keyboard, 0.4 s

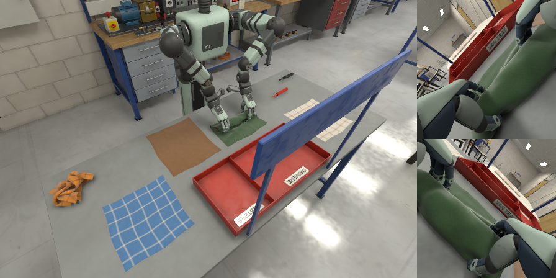R 70 751 826, 10 99 6, 53 0 -85, 57, tips 13 5 104, 17 75 105, 4 75 105, -10 77 102. L 196 751 907, -9 99 -6, -50 0 86, 31, tips 13 -14 104, 17 -73 106, 3 -43 108, -10 -50 102. Base. Camera 770, -1 72 69, 100 1 0

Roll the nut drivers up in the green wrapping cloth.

R> x14 thumb 0 4 0 index 0 -5 0 middle 0 -6 0 ring 0 -5 0 L> x15
